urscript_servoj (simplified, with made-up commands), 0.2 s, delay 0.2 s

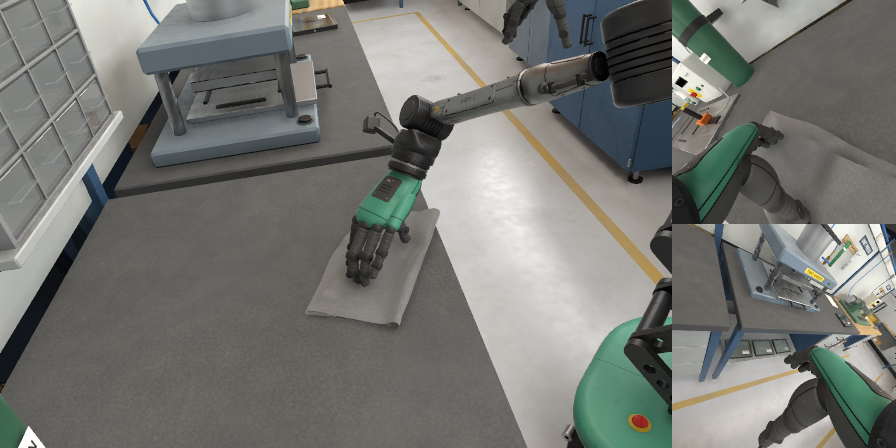R joints 104 20 -79 113 -116 100 -91, 427 47 380, 0 0 -100, 100 0 0, 96, tips 15 -12 123, 21 106 124, 4 106 125, -13 107 122, -28 104 102. L joints -34 107 16 99 60 -74 112, 444 555 193, 0 2 -100, -13 -99 -2, 96, tips 16 13 123, 21 -106 124, 4 -107 125, -13 -107 122, -28 -104 102. Torso joints 256. Camera 14 1053 706, 60 -57 -56, -75 -65 -14
right: servoj([1.8104, 0.3407, -1.3845, 1.9750, -2.0226, 1.7537, -1.5950])
right: rq_move(0)
right: set_thumb([0.015, -0.012, 0.123])
right: set_index([0.021, 0.106, 0.124])
right: set_middle([0.004, 0.106, 0.125])
right: set_ring([-0.013, 0.107, 0.122])
right: set_little([-0.028, 0.104, 0.102])
left: servoj([-0.5897, 1.8592, 0.2854, 1.7308, 1.0473, -1.2956, 1.9608])
left: rq_move(0)
left: set_thumb([0.016, 0.013, 0.123])
left: set_index([0.021, -0.106, 0.124])
left: set_middle([0.004, -0.107, 0.125])
left: set_ring([-0.013, -0.107, 0.122])
left: set_little([-0.028, -0.104, 0.102])
set_torso([0.256])

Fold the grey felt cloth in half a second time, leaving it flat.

right: servoj([1.8110, 0.3371, -1.3851, 1.9704, -2.0227, 1.7536, -1.5963])
left: servoj([-0.3618, 1.6152, 0.1786, 1.7852, 0.8495, -1.2291, 1.6108])
left: set_thumb([0.016, 0.011, 0.123])
left: set_middle([0.005, -0.107, 0.125])
left: set_ring([-0.012, -0.106, 0.122])
